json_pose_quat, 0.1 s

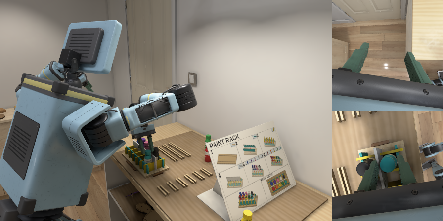R 340 -192 122, -10 -39 -92, -96 26 0, 37. L 414 396 339, 57 0 -82, -41 -86 -29, 70. Base. Camera -354 -932 651, 71 63 -30, 66 -75 -1
{"right": {"position": [0.340, -0.192, 0.122], "rotation": [0.162, 0.594, -0.778, 0.125], "gripper": 0.037}, "left": {"position": [0.414, 0.396, 0.339], "rotation": [0.080, -0.921, 0.249, -0.290], "gripper": 0.070}, "base": [0.000, 0.000, 0.000]}

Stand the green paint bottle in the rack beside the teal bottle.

{"right": {"position": [0.341, -0.191, 0.145]}}
